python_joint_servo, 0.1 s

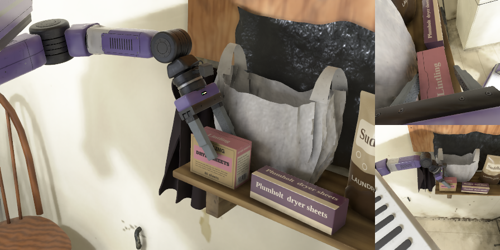R joints 32 97 85 93 79 59 10, 349 -643 78, -38 -43 -82, -72 69 -3, 76. Torso joints 567. Camera -670 -472 570, 92 -8 -39, -8 -100 2
arm.servo_j([0.557, 1.694, 1.492, 1.621, 1.377, 1.035, 0.174])
arm.gripper.move(0.076)
torso.move(0.567)

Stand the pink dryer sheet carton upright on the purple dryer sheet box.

arm.servo_j([0.560, 1.691, 1.496, 1.620, 1.380, 1.032, 0.172])
arm.gripper.move(0.073)
